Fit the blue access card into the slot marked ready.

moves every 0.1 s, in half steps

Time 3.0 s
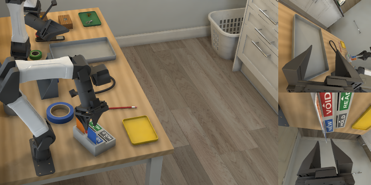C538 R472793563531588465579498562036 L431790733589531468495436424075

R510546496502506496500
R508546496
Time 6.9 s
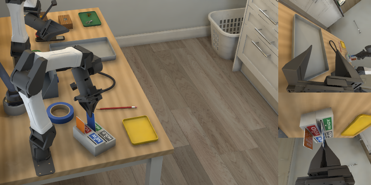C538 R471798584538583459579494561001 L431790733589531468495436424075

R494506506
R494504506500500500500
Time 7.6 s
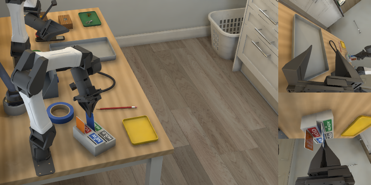C538 R470798585538583459579494561001 L431790733589531468495436424075

R500508498504502504500
R500512498506500506500
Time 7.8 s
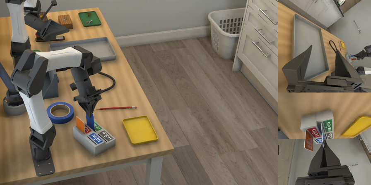C538 R470799585538583459579494560001 L431790733589531468495436424075

R500514498508500508500
hold
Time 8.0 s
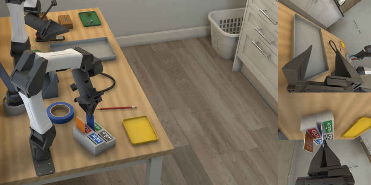C538 R470800585536585461579494560001 L431790733589531468495436424075

hold
hold
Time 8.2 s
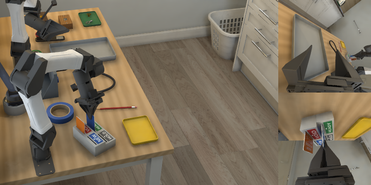C538 R470800585535585461580494560001 L431790733589531468495436424075

R500512498504500504500
R502522496508500508500
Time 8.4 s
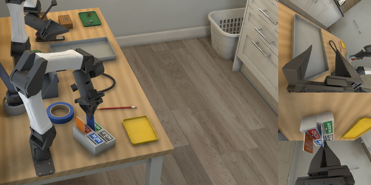C538 R471801585535586462580494560001 L431790733589531468495436424075

R502526496508500508500
R502526496506500506500
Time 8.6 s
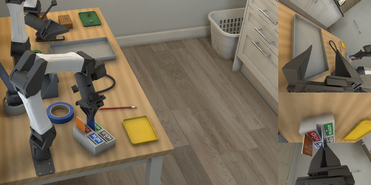C538 R471804584532588464580495560001 L431790733589531468495436424075

R500520498
R500512498
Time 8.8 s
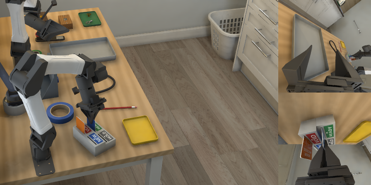C538 R471805584532588465580495560001 L431790733589531468495436424075

hold
R498506500500500502500
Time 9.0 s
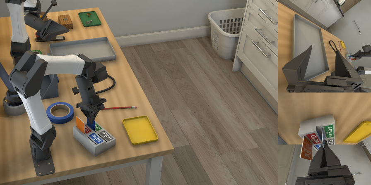C538 R471806584532588466580495560001 L431790733589531468495436424075

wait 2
R500506500500500502514
hold
R498506500
hold
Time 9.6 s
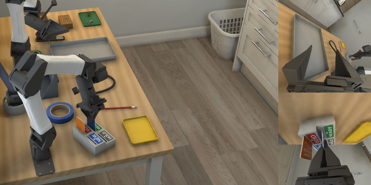C538 R471806584531588466580495560001 L431790733589531468495436424075

hold
hold
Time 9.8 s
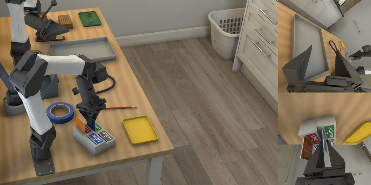C538 R471806584531588465580496560015 L431790733589531468495436424075

hold
hold
R498492504502500500503
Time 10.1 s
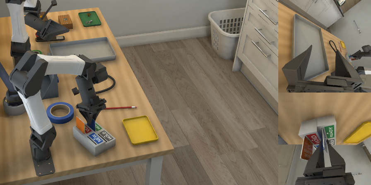C538 R471806584531588465580496560015 L431790733589531468495436424075

R496476508
R492452514500500500510
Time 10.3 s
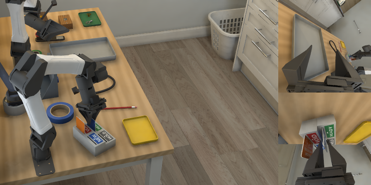C538 R471804584531589466580495560018 L431790733589531468495436424075

R486430518
R484422518500500500540
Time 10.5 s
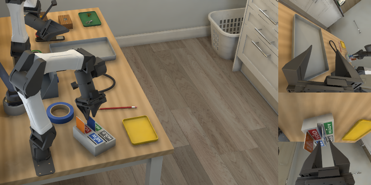C538 R470798586531589466580496560028 L431790733589531468495436424075

R486428516500500500540
R490448510500500500525
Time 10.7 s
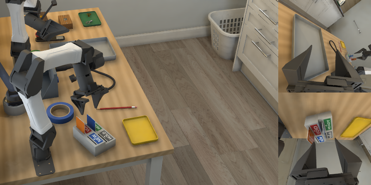C538 R468791587531589466580495560068 L431790733589531468495436424075

R494472504
hold
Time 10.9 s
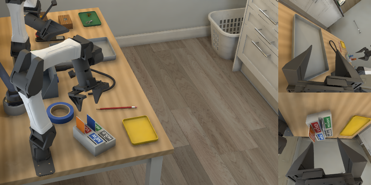C538 R468788588531588466579495561075 L431790733589531468495436424075

hold
R500500502
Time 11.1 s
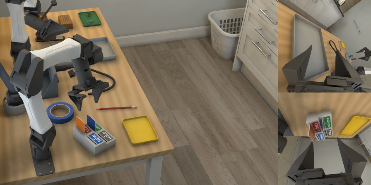C538 R468787588531588466579495561075 L431790733589531468495436424075

hold
hold
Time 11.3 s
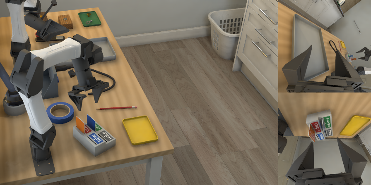C538 R468787588531588466579495561075 L431790733589531468495436424075

hold
hold
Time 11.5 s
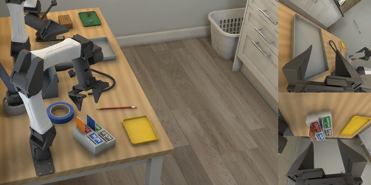C538 R468787588531588466579495561075 L431790733589531468495436424075

hold
hold
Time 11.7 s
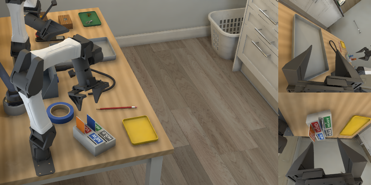C538 R468787588531588466579495561075 L431790733589531468495436424075

done
